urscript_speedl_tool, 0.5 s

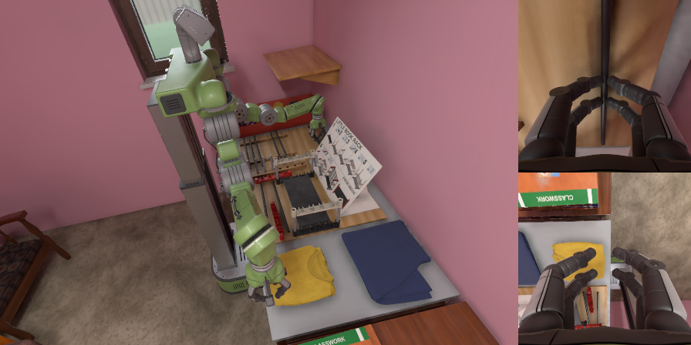R -63 680 293, 0 100 0, -98 0 -17, 23, tips 18 -20 147, 18 19 147, -18 19 147, -18 -20 146. L 255 919 1322, 3 100 1, 98 -3 18, 4, tips 18 11 145, 18 -9 144, -18 -9 144, -18 9 144. Base. Camera 952, -9 66 75, 99 13 0

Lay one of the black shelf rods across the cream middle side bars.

speedl(in_tool([0.000, 0.000, 0.000, 0.00, 0.00, 0.00]), a=5) # right
rq_move(208) # right
set_thumb([0.000, 0.000, 0.000]) # right
set_index([0.000, 0.000, 0.000]) # right
set_middle([0.000, 0.000, 0.000]) # right
set_ring([0.000, 0.000, 0.000]) # right
speedl(in_tool([0.000, 0.000, 0.020, 0.00, 0.00, 0.00]), a=5) # left
rq_move(227) # left
set_thumb([0.000, 0.000, 0.000]) # left
set_index([0.000, -0.002, 0.000]) # left
set_middle([0.000, -0.003, 0.001]) # left
set_ring([0.000, 0.003, 0.001]) # left
set_base([0.000, 0.000, 0.000])
